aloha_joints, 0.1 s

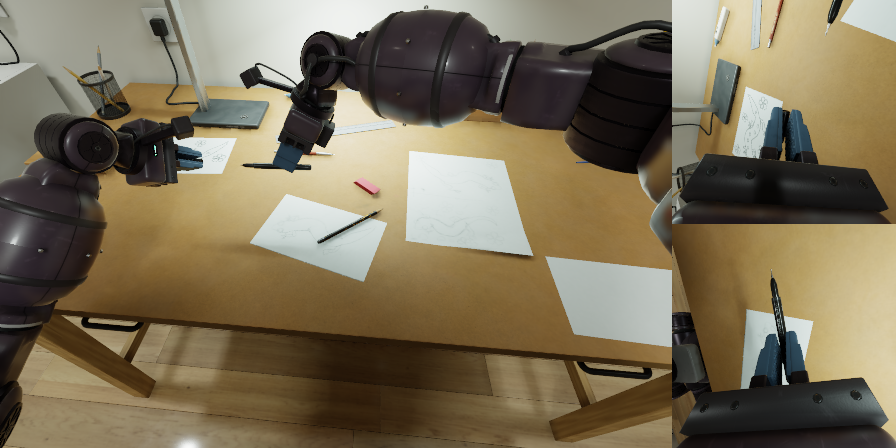R joints 113 29 -79 68 -71 64 -33, 743 133 114, -15 45 -88, 99 4 -15, 9. L joints 44 37 10 110 47 -75 109, 744 312 99, 68 -35 -64, -72 -16 -68, 8. Torso joints 107. Camera 306 7 446, 66 6 -75, 9 -100 0
[0.767, 0.644, 0.182, 1.927, 0.817, -1.301, 1.897, 0.09, 1.979, 0.513, -1.384, 1.187, -1.239, 1.113, -0.577, 0.10, 0.107]

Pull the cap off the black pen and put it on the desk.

[0.802, 0.639, 0.180, 1.886, 0.789, -1.395, 2.031, 0.00, 1.966, 0.556, -1.390, 1.250, -1.259, 1.095, -0.591, 0.00, 0.108]
